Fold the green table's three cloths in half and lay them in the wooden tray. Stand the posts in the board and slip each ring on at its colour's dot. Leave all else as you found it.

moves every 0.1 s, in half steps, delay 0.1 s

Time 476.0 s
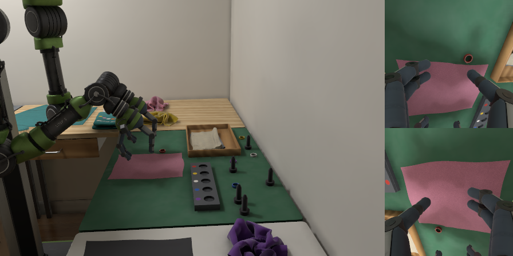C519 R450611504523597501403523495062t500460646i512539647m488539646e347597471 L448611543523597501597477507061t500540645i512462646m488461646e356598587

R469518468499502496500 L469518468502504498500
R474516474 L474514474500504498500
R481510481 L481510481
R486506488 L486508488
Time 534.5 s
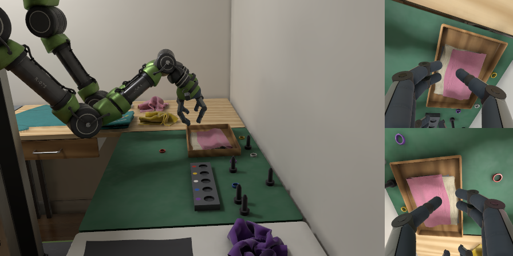C519 R498597549512599501401512495023t500480645i512519647m488519647e407581506 L496596587512599501597488520023t500520645i512481646m488480646e398588586

hold
B502496500
B506484500
B510469499
B513461499
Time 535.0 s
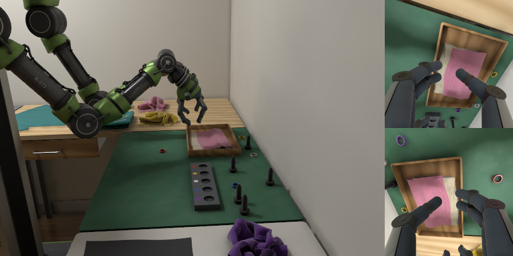C519 R498596547513599500401513495023t500480645i512519647m488519647e408581504 L497596586513599500597488520023t500520645i512481646m488480646e399588583

L502498488 B513463499
B510473499
R496496511498500500500 B506488499
B509498500
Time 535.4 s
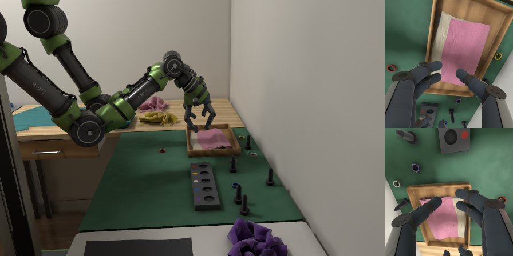C519 R505597529512599502401512496023t500480645i512519647m488519647e414581489 L504596567512599502597488520023t500520645i512481646m488480646e405588568

B521500500
B533498500
L513504490500500502500 B541496500
B544494499
